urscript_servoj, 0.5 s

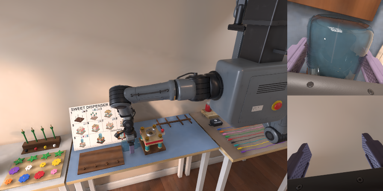R joints -10 6 1 138 -2 -20 -23, 513 -245 473, 95 6 30, 10 87 -49, 94. L joints 71 79 -116 94 -46 -6 18, 320 525 20, 0 0 -100, 100 7 0, 94. Torso joints 508. Base. Camera -555 608 845, 88 -19 -44, -22 -98 -2
servoj([-0.1752, 0.1036, 0.0186, 2.4097, -0.0340, -0.3491, -0.4063]) # right
rq_move(0) # right
servoj([1.2314, 1.3754, -2.0163, 1.6416, -0.7987, -0.1128, 0.3086]) # left
rq_move(1) # left
set_torso([0.508])
set_base([0.000, 0.000, 0.0000])

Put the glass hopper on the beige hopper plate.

servoj([1.2313, 1.3808, -2.0161, 1.6502, -0.7949, -0.1248, 0.3091]) # left
rq_move(77) # left
set_base([0.000, 0.000, 0.0003])
